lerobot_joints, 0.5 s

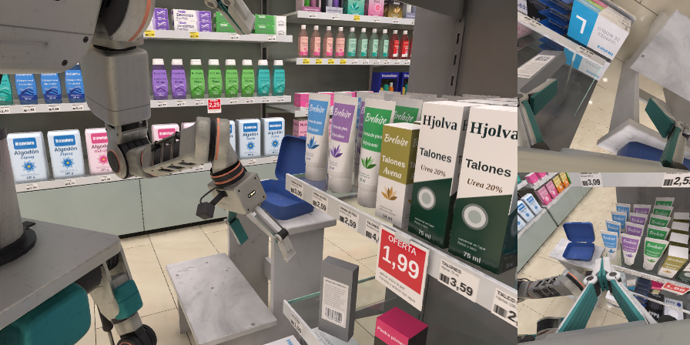R joints 157 22 -119 127 52 -14 -102, 511 109 557, 22 81 -55, 96 -26 0, 0. L joints 16 11 -21 124 27 -121 122, 486 282 127, 32 26 -91, -85 51 -15, 144. Torso joints 114. Camera 716 -381 494, -33 90 -27, 94 35 0
{"right_j1.pos": 157.5, "right_j2.pos": 22.2, "right_j3.pos": -119.2, "right_j4.pos": 127.5, "right_j5.pos": 52.1, "right_j6.pos": -14.4, "right_j7.pos": -101.7, "right_grip.pos": 0, "left_j1.pos": 16.4, "left_j2.pos": 11.4, "left_j3.pos": -20.8, "left_j4.pos": 124.0, "left_j5.pos": 26.9, "left_j6.pos": -121.3, "left_j7.pos": 122.1, "left_grip.pos": 100, "t1.pos": 113.6}

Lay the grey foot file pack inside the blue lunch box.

{"right_j1.pos": 157.4, "right_j2.pos": 22.2, "right_j3.pos": -119.2, "right_j4.pos": 127.4, "right_j5.pos": 52.0, "right_j6.pos": -14.3, "right_j7.pos": -101.8, "right_grip.pos": 0, "left_j1.pos": 37.2, "left_j2.pos": -0.4, "left_j3.pos": -39.4, "left_j4.pos": 89.7, "left_j5.pos": 5.5, "left_j6.pos": -121.6, "left_j7.pos": 130.6, "left_grip.pos": 100, "t1.pos": 113.7}
